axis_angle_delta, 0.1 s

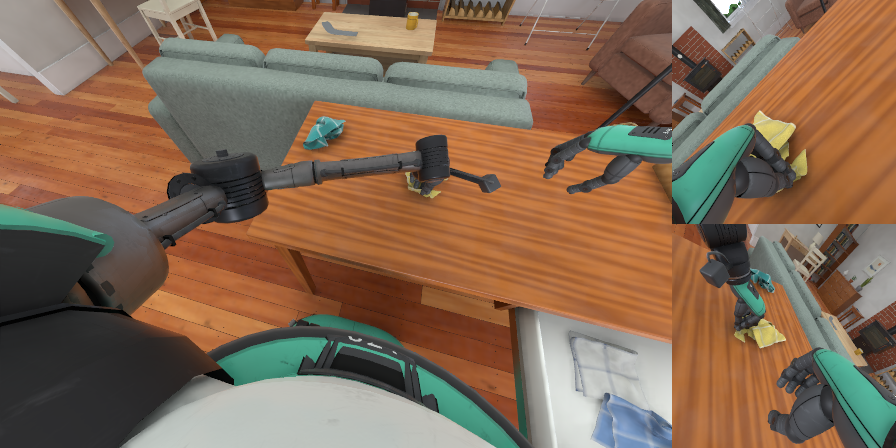R 509 -323 925, 5 5 -100, 64 76 7, 30, tips 15 24 124, 21 69 126, 4 70 125, -12 70 122, -28 72 109. L 530 -101 802, 1 -1 -100, -97 26 -2, 0, tips 11 -41 125, 20 -44 123, 4 -52 126, -12 -47 122, -28 -49 109. Base. Head 15 54. Camera 122 19 1277, 46 15 -87, 26 -97 -3

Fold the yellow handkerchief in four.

right position: 0.0 0.0 0.0; rotation: -0.64 0.12 -0.76 0.1; gripper: 3.0; thumb: 0.0 0.1 0.0; index: 0.0 0.0 -0.1; middle: 0.0 -0.1 0.0; ring: 0.0 0.0 0.0; little: 0.0 0.0 0.0
left position: 0.1 0.2 1.6; rotation: -0.47 -0.88 -0.05 0.7; thumb: 0.6 -2.4 -0.9; index: 0.0 0.4 -0.3; middle: 0.1 0.6 -0.4; ring: 0.0 0.0 0.0; little: 0.0 0.0 0.0
base: 0.0 0.0 0.0
